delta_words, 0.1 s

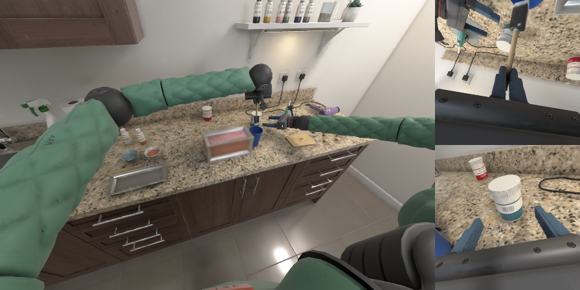R 317 491 797, -78 29 56, 58 0 81, 92. L 196 310 696, 21 72 66, -98 15 15, 7. Camera 556, 0 66 76, 100 0 0

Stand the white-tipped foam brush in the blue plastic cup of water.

R right 0 tipaway 0 L right 1 down 22 near 3 close 2
